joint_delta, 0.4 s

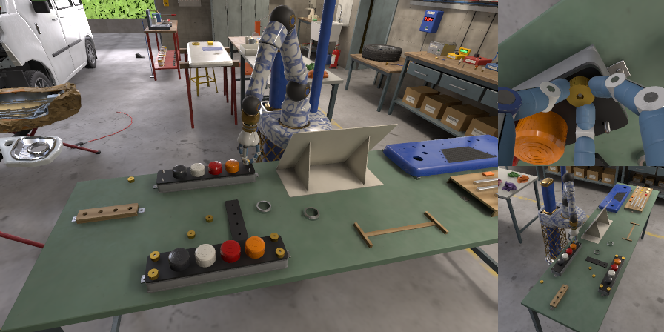R joints 54 23 2 131 -6 22 -77, 277 -285 65, 3 -7 -100, 87 49 -1, 17, tips 0 -19 146, 17 6 146, -8 10 144. Torso joints 585. Base. Camera 1220 -479 700, -81 17 -57, 20 98 1

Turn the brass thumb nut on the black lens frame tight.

R479498477502519502565486t500523487i467489478m520478481 B500500500
